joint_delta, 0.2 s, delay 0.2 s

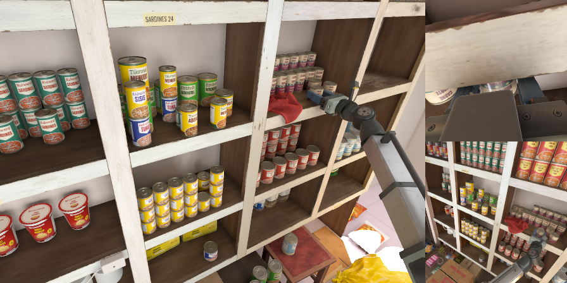R joints 75 109 136 154 67 -32 119, 395 -874 1281, 70 -71 9, 71 70 0, 52. Camera 545 188 1635, 21 -83 -52, -96 -26 3

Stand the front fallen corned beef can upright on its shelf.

R500500500500501500499519
